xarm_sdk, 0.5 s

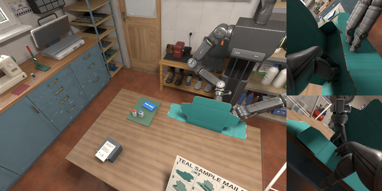R 395 -42 878, 38 8 -92, 90 18 39, 81, tips 13 -10 103, 17 89 104, 4 83 105, -11 90 102, -24 88 86. L 504 -9 864, -1 -6 -100, -46 89 -5, 0, tips 14 -36 102, 14 -46 105, 4 -45 104, -10 -43 101, -23 -43 91. Base. Camera 1258 -70 1832, -55 -43 -71, -53 84 -9
right.set_servo_cartesian([395.3, -41.5, 878.0, 157.1, 0.0, 101.5])
right.set_gripper_position(850)
right.move_thumb(12.8, -10.3, 103.3)
right.move_index(17.3, 89.1, 104.2)
right.move_middle(3.6, 83.3, 105.4)
right.move_ring(-10.6, 90.2, 102.0)
right.move_little(-23.6, 88.0, 85.7)
left.set_servo_cartesian([504.3, -8.9, 864.2, -177.0, -1.9, -153.0])
left.set_gripper_position(0)
left.move_thumb(13.8, -36.2, 102.2)
left.move_index(13.7, -45.7, 104.7)
left.move_middle(4.0, -44.8, 104.1)
left.move_ring(-9.8, -42.8, 101.5)
left.move_little(-23.1, -43.4, 91.1)
base.move(0.0, 0.0, 0.0)

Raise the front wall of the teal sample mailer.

right.set_servo_cartesian([367.5, -108.8, 886.6, 150.5, -0.2, 101.7])
right.move_thumb(12.8, -9.6, 103.6)
right.move_index(17.3, 89.5, 104.1)
right.move_middle(3.1, 98.8, 103.6)
right.move_ring(-10.7, 89.5, 101.9)
right.move_little(-23.7, 87.8, 85.8)
left.set_servo_cartesian([501.4, -9.3, 853.5, -177.7, -2.4, -153.0])
left.move_thumb(17.1, -61.6, 87.6)
left.move_index(16.9, -30.3, 97.9)
left.move_middle(4.2, -38.4, 101.2)
left.move_ring(-9.8, -40.3, 100.6)
left.move_little(-23.2, -43.4, 91.2)
base.move(0.2, -0.1, 0.0)
